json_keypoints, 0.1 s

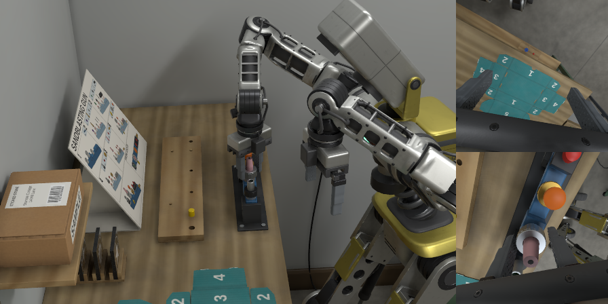R 343 -181 114, 1 -1 -100, -94 -34 0, 46. L 350 270 355, 0 0 -100, 0 100 0, 110. Camera 890 1369 1244, -25 -80 -55, -95 32 -3
{"right": {"points": [342.3, -179.9, 233.8, 374.4, -170.1, 114.0, 312.4, -192.3, 113.7]}, "left": {"points": [349.8, 269.8, 475.3, 349.8, 334.8, 355.3, 349.8, 204.8, 355.3]}}

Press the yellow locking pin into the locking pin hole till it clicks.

{"right": {"points": [342.6, -180.1, 242.4, 378.2, -168.9, 122.5, 308.4, -193.3, 122.3]}, "left": {"points": [349.9, 270.1, 475.1, 349.8, 335.0, 355.1, 349.9, 205.0, 355.1]}}
